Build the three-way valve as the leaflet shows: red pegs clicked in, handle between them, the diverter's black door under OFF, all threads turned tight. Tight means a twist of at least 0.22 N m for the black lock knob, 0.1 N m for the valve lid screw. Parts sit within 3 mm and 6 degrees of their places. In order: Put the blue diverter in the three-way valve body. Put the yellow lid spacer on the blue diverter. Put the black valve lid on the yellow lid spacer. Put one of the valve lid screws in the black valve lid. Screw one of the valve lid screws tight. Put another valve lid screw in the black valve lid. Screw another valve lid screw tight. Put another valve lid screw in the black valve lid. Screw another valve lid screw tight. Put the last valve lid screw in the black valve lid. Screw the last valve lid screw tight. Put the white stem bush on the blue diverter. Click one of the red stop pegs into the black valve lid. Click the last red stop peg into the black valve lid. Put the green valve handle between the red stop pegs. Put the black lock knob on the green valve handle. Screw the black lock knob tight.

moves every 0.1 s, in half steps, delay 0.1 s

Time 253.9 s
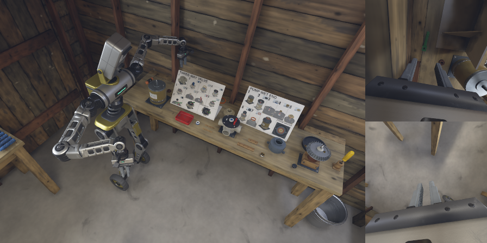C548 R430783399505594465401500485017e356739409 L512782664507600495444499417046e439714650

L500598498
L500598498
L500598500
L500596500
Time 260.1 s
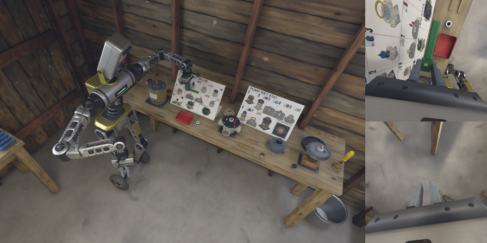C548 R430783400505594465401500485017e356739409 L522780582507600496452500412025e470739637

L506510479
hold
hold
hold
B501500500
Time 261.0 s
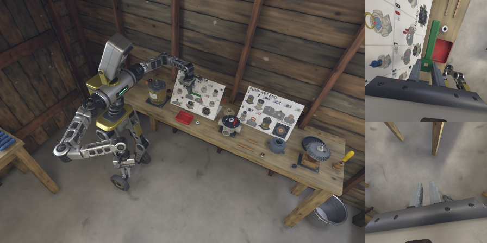C548 R435783397505594465401500485017e361739406 L527781577508600496452500412025e477742632

B545500500
B552500499
B558500499
B563500500
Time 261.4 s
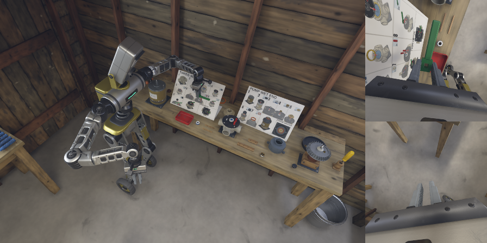C548 R454783386505594465401500486017e380739395 L546781566508600496451500413025e496742621

B566500500
B567500499
B566500499
B564500500
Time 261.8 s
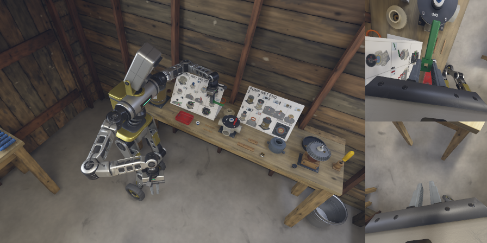C548 R479783371505594465401500486017e405739381 L572781551508600496451500413025e522742607

B560500500
B555500500
B548500499
B539500499
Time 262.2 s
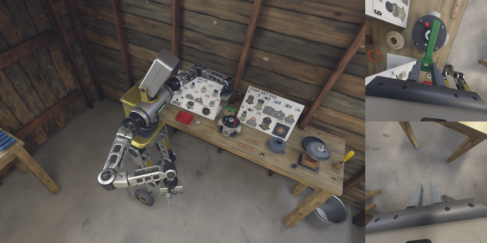C548 R501783359505594465401500486017e427739369 L593781538507600496451500413025e543742594

B530500500
B520500500
B510500500
hold
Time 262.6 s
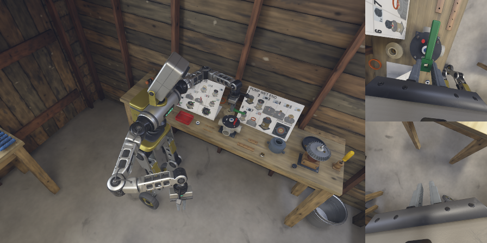C548 R509783354505594465401500486017e435739364 L602781533507600496451500413025e552742589

hold
hold
hold
L507514495
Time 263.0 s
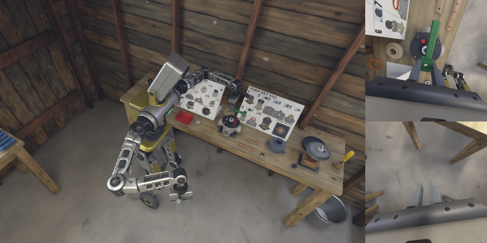C548 R508783354505594465401500486017e434739364 L601781534508600496451500413025e551742590

L513530494
L515552495
L513566494
L509564496
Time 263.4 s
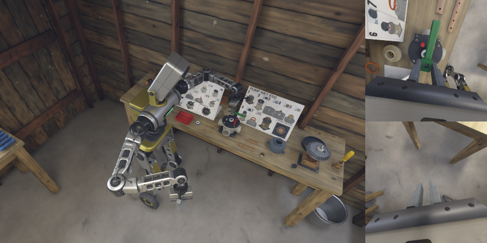C548 R509783354505594465401500486017e435739364 L604792532507600496451500413025e552746588

L504554499
L500540500
L500526500
L500512500500498500500
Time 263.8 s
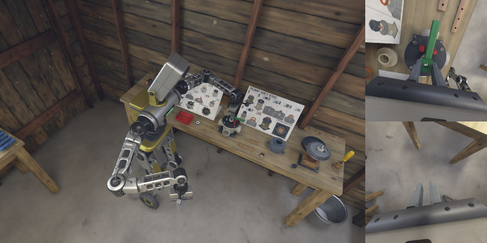C548 R509783354505594465401500486017e435739364 L605801532508600496451500413025e552748588

hold
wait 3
L500502500
L500506502
L498510502
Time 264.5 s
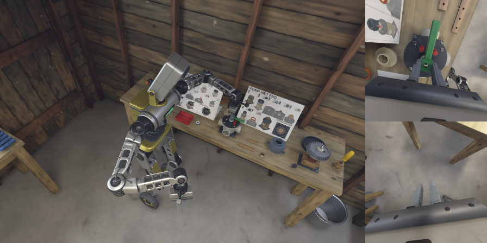C548 R509783354505594465401500486017e435739364 L605802532508600496452500412025e552749588

L500510502
L500510500
L500512500
L500514500
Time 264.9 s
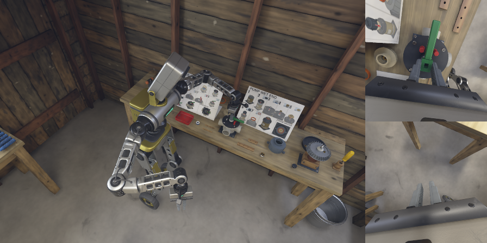C548 R509783354505594465401500486017e435739364 L604804532508600496452500412025e551749588

L500512500
L500508500
hold
hold
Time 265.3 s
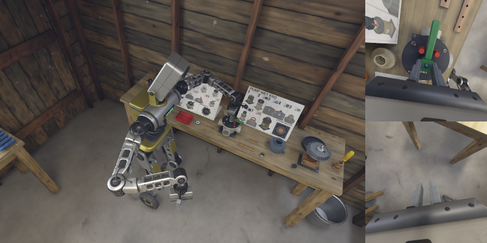C548 R509783354505594465401500486017e435739364 L604806532507600496452500412025e551750588

L500500500
hold
L500500500500498500510
hold
hold
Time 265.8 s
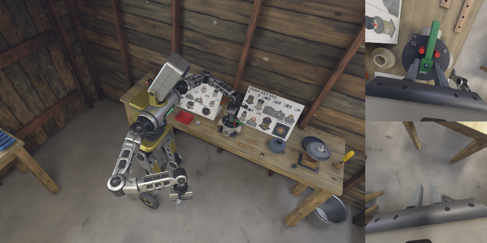C548 R509783354505594465401500486017e435739364 L604806533508600496453500412035e551750588

hold
L500492500
L500478500
L500460500497500495500
L502442498493500484500
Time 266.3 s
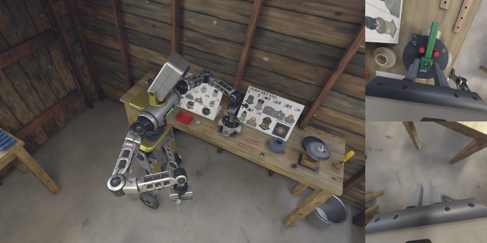C548 R509783354505594465401500486017e435739364 L605802532509599495453500412035e551747589

L505432497488500477500
L507430497487500473500
L507438495486502475500
L505454497489502484500
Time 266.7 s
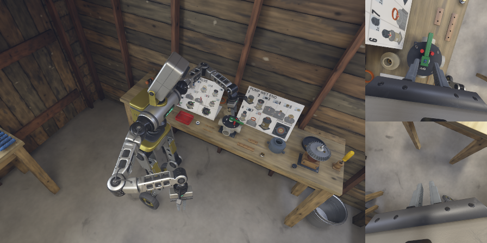C548 R509783354505594465401500486017e435739364 L606787532527595486452501412035e545733595

L502472498494500491500
hold
L500498500
hold
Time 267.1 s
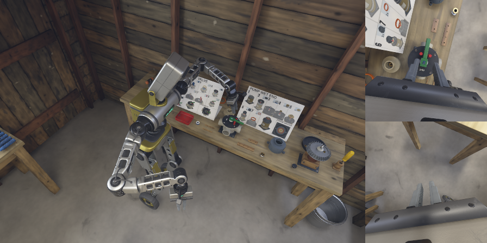C548 R509783354505594465401500486017e435739364 L606783531531594483452500412035e543728596

L502500500
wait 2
B501500500
B506500500
B515500500
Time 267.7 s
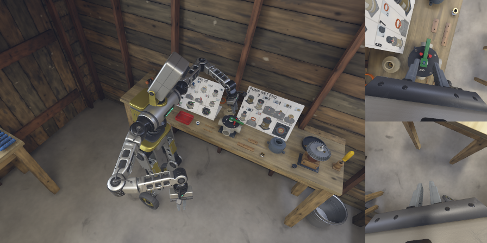C548 R509783354505594465401500486017e435739364 L606783531531594483452500412035e544728596

B524500500
L502502498500500500500 B532500500
B540500500
B547500500
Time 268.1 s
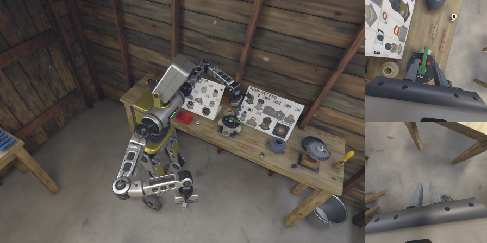C548 R519783348505594465401500486017e447739357 L616783526531593483452500412035e555728589

B553500500
B558500500
B562500501
B565500501
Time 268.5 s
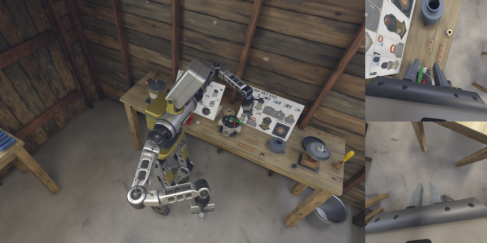C548 R539783336505594465401500486017e469739344 L637783514531593483452500412035e577728577

B568500500
B570500500
B570500500
B569500500
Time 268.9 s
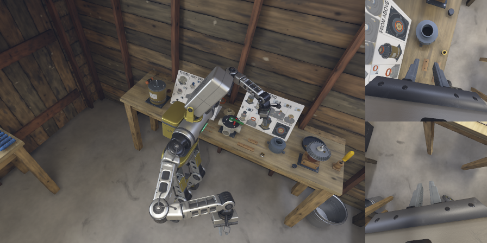C548 R566783321505594465401500486017e495739329 L663783499531594483453500412035e603728562

B568500500
B566500500
B562500500
B557500500
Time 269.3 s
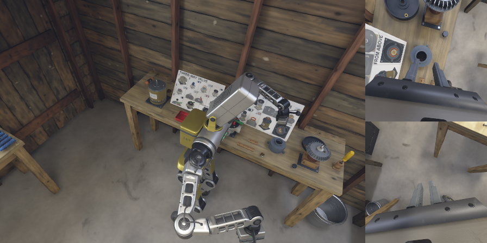C548 R591783306505594465401500486017e520739315 L689783484531594483453500412035e628728547

B551500501
B545500501
B538500500
B531500500
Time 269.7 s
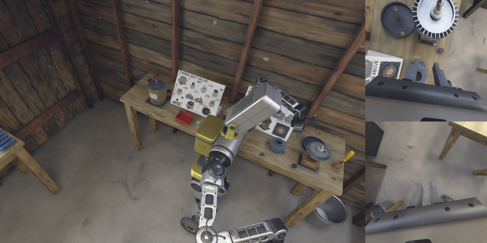C548 R610783296505594465401500485017e538739305 L707784474531594483453500412035e645728537

B523500500
B514500500
B506500500
hold
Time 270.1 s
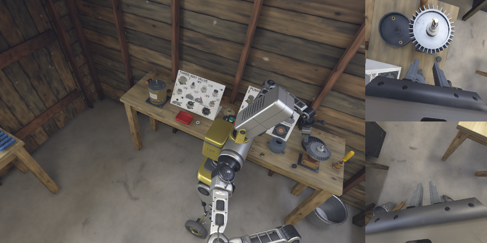C548 R618783291505594465401500486017e544739301 L715784469531594483453500412035e652728534

hold
hold
hold
L496484489502518502517
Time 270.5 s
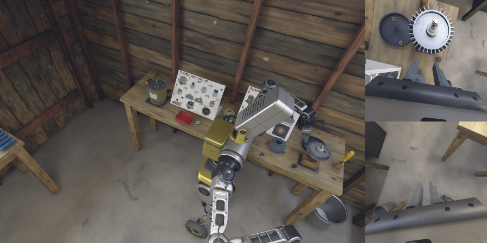C548 R618783291505594465401500485017e544739301 L715783469531594483453500412035e651728534

L492464476503538505500
L486454455507560507500
L479460437510578510500
L476506430515592509500
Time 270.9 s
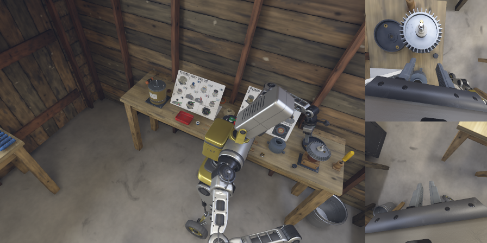C548 R618783291505594465401500485017e544739301 L712776462520595478426500433052e659742527

L478556433515598507500
L481590450517600505500
L487604471518600501500
L493610484517600497500
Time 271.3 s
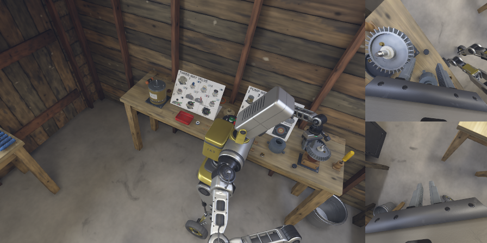C548 R618783291505594465401500485017e544739301 L708789450500598483400500500052e667756514

L496610491515600495500
L497608495514598490500
L500602500512592490500
L500586500508570491500
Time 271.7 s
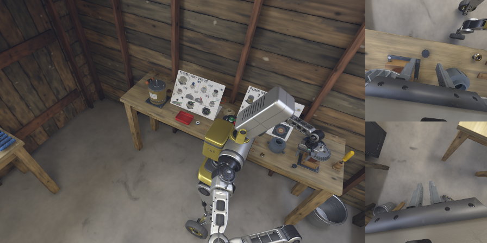C548 R618783291505594465401500485017e544739301 L707813448497600496426500568052e668763509

L502566500505548493500
L500546500503524496500
L500530502
L500514502
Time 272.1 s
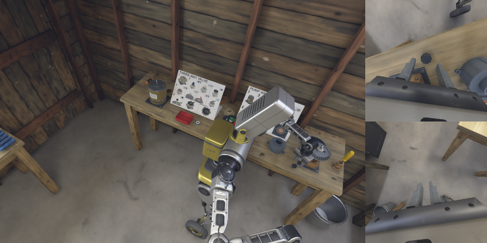C548 R618783291505594465401500485017e544739301 L707826448500600500450500587052e667766508

L500504500
hold
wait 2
L502518498
L502534498
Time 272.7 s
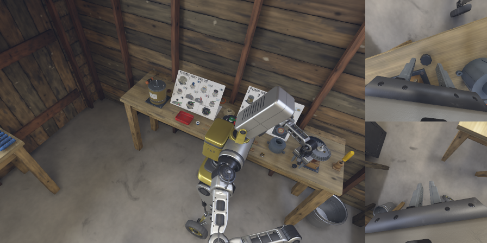C548 R618783291505594465401500485017e544739301 L707827448500600500450500586052e667766507

L500534500500502500500
L502524502
L502512502500500498500
hold
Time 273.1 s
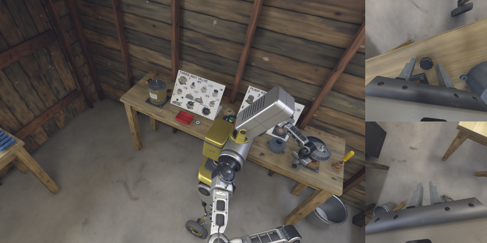C548 R618783291505594465401500485017e544739301 L708834448500600500450500587052e666768507

hold
hold
L500500500500500500460
L500500500500500500460
L500500500500500500460
